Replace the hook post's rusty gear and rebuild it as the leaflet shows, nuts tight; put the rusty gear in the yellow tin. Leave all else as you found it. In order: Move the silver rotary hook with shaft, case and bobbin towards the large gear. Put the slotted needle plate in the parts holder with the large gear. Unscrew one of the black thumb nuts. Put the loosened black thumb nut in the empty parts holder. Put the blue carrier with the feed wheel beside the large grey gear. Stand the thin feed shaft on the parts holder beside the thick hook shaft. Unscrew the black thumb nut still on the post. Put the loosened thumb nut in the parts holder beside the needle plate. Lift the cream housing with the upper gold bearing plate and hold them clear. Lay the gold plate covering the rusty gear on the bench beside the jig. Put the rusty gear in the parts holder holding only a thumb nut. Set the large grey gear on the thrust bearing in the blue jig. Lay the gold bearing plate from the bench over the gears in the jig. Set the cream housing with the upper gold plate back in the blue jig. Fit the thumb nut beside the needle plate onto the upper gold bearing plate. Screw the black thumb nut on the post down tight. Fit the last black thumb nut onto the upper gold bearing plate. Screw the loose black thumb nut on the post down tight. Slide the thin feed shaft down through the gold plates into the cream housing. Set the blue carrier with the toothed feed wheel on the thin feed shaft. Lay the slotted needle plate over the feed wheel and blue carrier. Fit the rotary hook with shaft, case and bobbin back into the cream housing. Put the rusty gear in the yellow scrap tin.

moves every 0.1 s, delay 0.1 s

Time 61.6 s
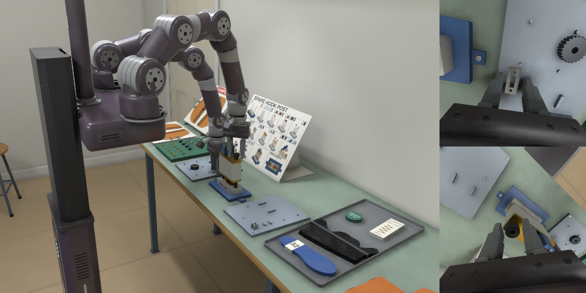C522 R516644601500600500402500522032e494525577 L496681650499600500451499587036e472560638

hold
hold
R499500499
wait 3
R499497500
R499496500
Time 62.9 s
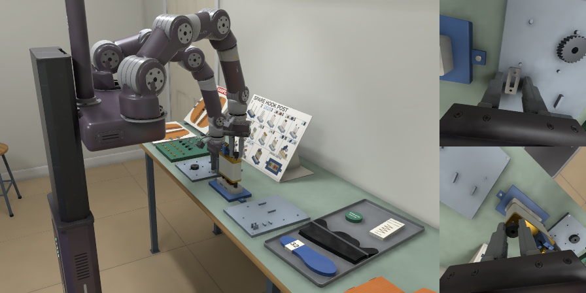C522 R516643601500600500402500522023e493524577 L496681650499600500451499587036e472560638

R499494499
R499489500 L499499500
R499485500 L499492500
R500484497 L500481500
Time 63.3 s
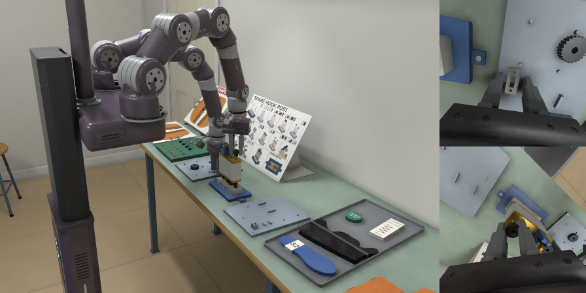C522 R516639601500600500402500522023e492521576 L496680650499600500451499587036e472559638

R505486488 L500466500
R511492476 L500454499
R517505465 L500445499
R521519460 L500443499
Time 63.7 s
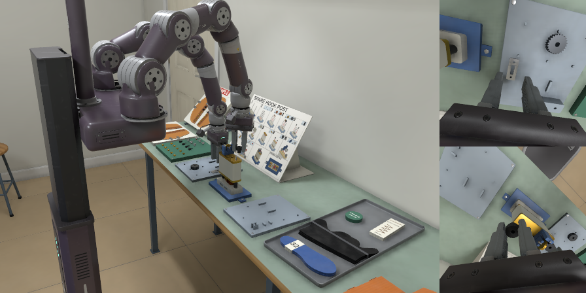C522 R520637593500600501402500522023e496518570 L496662650499600501451499587036e471542637

R520533462500499500500 L501443497500503501500
R517542467e529533490 L502444494500508501500e493473495
R515546470 L504448485500519501500
R514547471500499499500 L506455476500530500500
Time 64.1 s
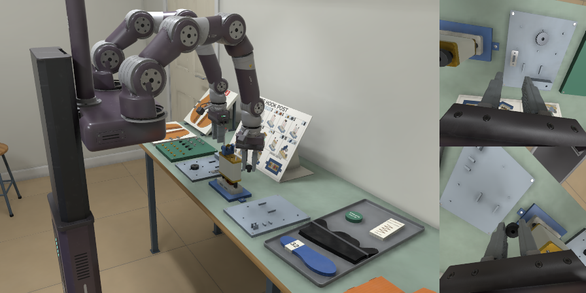C522 R528653579499600501402499521023e507530564 L498640647499600501463499593036e465523633

R514546471 L507468470499537500500
R513546472500499499500 L509480467499540501525
R509542480 L509490467499542501500
R505536490 L509495467500542501514
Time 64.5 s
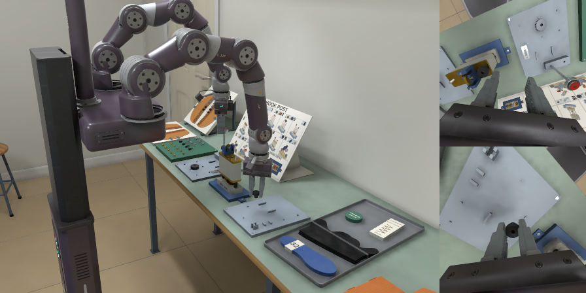C522 R534672568499600501402499520023e515548558 L501631634499600501518499598061e464516624

R501525497 L508497468500542500500
R499514499 L508497469499540500500
R498506500 L508498470499539500500
R498502500500500500519 L507499471499536500500
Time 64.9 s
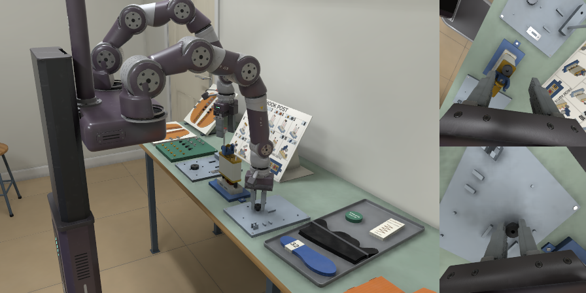C522 R535679567500600500402500520023e515555558 L506630621499600501570500571062e466516615

L505502478499527500500
L503504487500517500500
L501503495500508499500
hold
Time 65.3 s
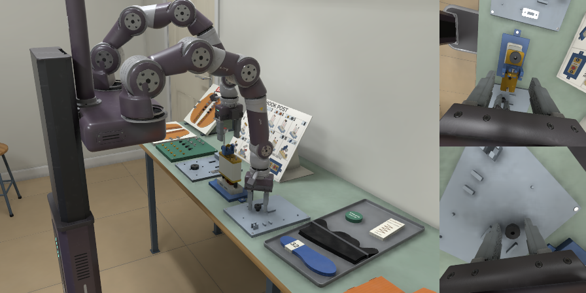C522 R534680567500600500402500519042e515556558 L508631615499600501587500549062e467518611

L498499500
hold
hold
hold
hold
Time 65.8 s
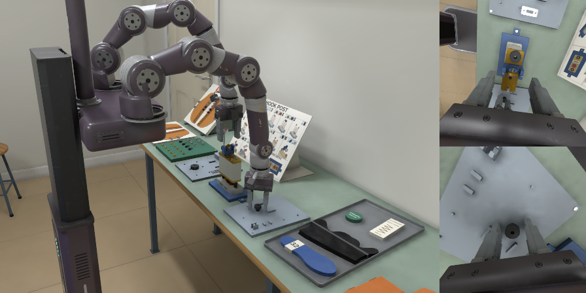C522 R534680567500600500402500520042e515556558 L508631615499600501587500549062e467518611

hold
R498498501 L498499501
hold
hold
hold
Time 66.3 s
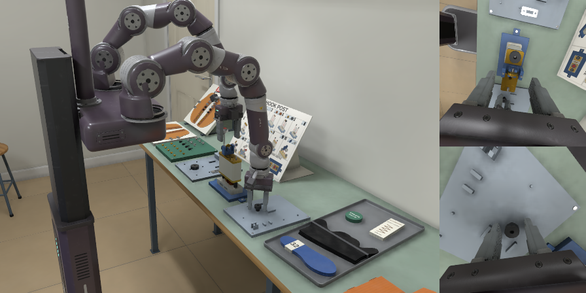C522 R534679568500600500402500520042e515555558 L507631615499600501587500549062e467517611

L498505500
L498512500
L498518500499501500500
L498521500
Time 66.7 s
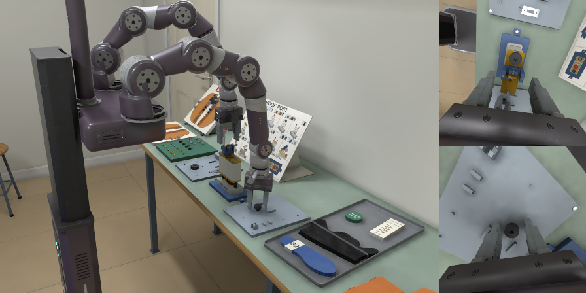C522 R534679567500600500402500520042e515555558 L507636615499600500588500548062e469521612

L498519500500500500500
L498514500
L498507500
hold
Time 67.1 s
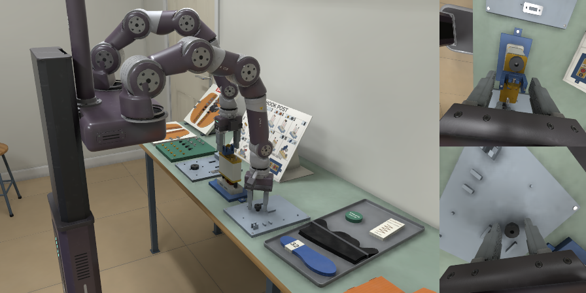C522 R534679567500600500402500520042e515555558 L507642615499600500588501548062e471526612

hold
L499499500500500500460
L499499500500500500460
L499500500500500500460
L498500500500500500490
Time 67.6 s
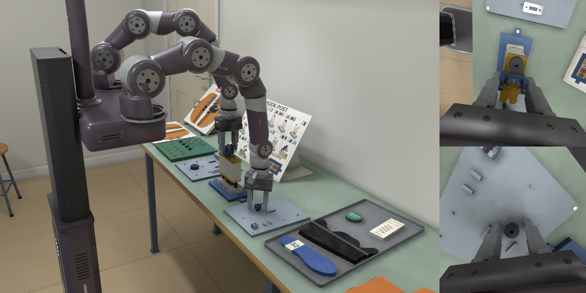C522 R534679568500600500402500520042e515555558 L507642615499600500588501548043e471526612

L498500500500500500490
L498500500500500500490
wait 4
L498494500
L498487500
L499474500
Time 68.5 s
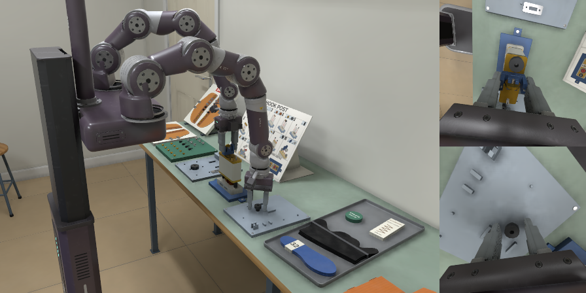C522 R534680568500600500402499520042e515555558 L507642615499600500588500548043e470525612

L499461500
L498457500
L498461500
L501462501
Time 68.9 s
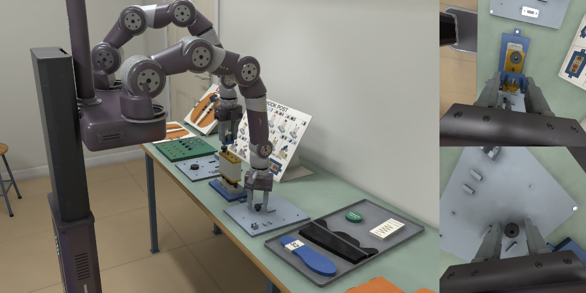C522 R534679567500600501402500520042e515555558 L506628615499600501588500548043e465514611

L502462501
L500462500
L499461499
L498461499
